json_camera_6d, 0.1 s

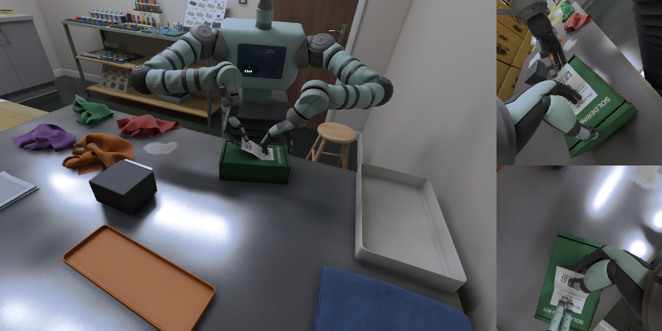R -14 -78 774, 63 76 -13, -58 57 58, 10, tips 13 30 105, 18 52 105, 3 53 105. L 96 -50 790, 6 80 59, 100 -3 -6, 61, tips 13 -2 105, 18 -76 105, 4 -76 105. Base. Camera 509, 7 -80 -59
{"right": {"position": [-0.014, -0.078, 0.774], "rotation": [-0.518, 0.297, -0.802, -0.575, 0.573, 0.584], "gripper": 0.010, "thumb": [0.013, 0.030, 0.105], "index": [0.018, 0.052, 0.105], "middle": [0.003, 0.053, 0.105]}, "left": {"position": [0.096, -0.050, 0.790], "rotation": [0.024, -0.594, 0.804, 0.998, -0.034, -0.056], "gripper": 0.061, "thumb": [0.013, -0.002, 0.105], "index": [0.018, -0.076, 0.105], "middle": [0.004, -0.076, 0.105]}, "base": [0.000, 0.000, 0.000]}

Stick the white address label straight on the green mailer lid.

{"right": {"position": [-0.014, -0.078, 0.774], "rotation": [-0.518, 0.298, -0.802, -0.576, 0.571, 0.584], "gripper": 0.022, "thumb": [0.013, 0.024, 0.105], "index": [0.018, 0.060, 0.105], "middle": [0.003, 0.057, 0.105]}, "left": {"position": [0.096, -0.048, 0.792], "rotation": [0.025, -0.597, 0.802, 0.997, -0.041, -0.062], "gripper": 0.063, "thumb": [0.013, -0.002, 0.105], "index": [0.018, -0.077, 0.105], "middle": [0.004, -0.077, 0.106]}, "base": [0.000, 0.000, 0.000]}
